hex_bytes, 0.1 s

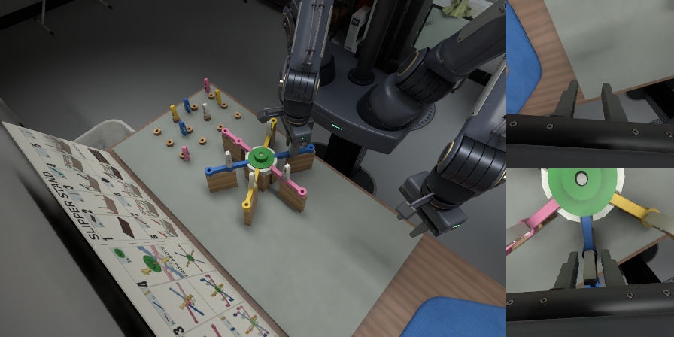R 100 679 532, 0 100 0, -25 0 97, 30. L 327 608 265, 0 100 0, -37 0 93, 32. Base. Camera 817, -2 83 56, 100 2 0

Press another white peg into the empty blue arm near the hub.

800800800800800800B5D800800800800800800B49800800800
